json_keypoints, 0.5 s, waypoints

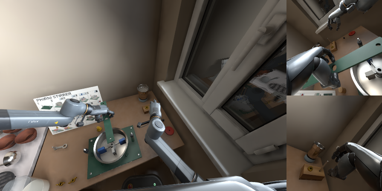R 530 -100 204, 56 -9 -82, 81 -15 57, 34, tips 17 21 124, 26 72 125, 6 72 125, -13 40 67. L 477 212 193, 1 -5 -100, -49 87 -5, 21, tips 17 -21 108, 26 -70 109, 6 -45 63, -14 -43 56. Base. Head -4 46. Camera 131 -6 754, 69 -5 -72, -7 -100 0
{"right": {"points": [462.0, -88.7, 302.6, 508.0, -95.7, 188.8, 551.5, -103.9, 219.6], "thumb": [16.8, 21.3, 123.8], "index": [25.8, 71.8, 124.6], "middle": [5.6, 71.7, 124.9], "ring": [-13.1, 40.3, 66.9]}, "left": {"points": [475.3, 218.1, 313.0, 466.8, 229.6, 192.2, 486.8, 194.4, 194.2], "thumb": [16.7, -20.6, 108.1], "index": [26.1, -70.1, 109.3], "middle": [5.6, -45.2, 63.5], "ring": [-13.6, -43.2, 56.4]}, "base": [0.0, 0.0, 0.000], "head": [-0.072, 0.802]}

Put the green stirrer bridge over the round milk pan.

{"right": {"points": [461.5, -89.1, 303.0, 507.7, -96.1, 189.3, 550.9, -104.2, 220.0], "thumb": [16.8, 21.1, 123.9], "index": [26.1, 71.8, 124.5], "ring": [-13.2, 40.2, 66.6]}, "left": {"points": [449.0, 211.8, 316.4, 446.5, 218.0, 196.0, 451.2, 193.1, 197.3], "thumb": [20.0, -37.6, 102.1], "index": [25.1, -54.1, 101.6], "middle": [5.6, -44.8, 63.7], "ring": [-13.5, -42.8, 56.4]}}
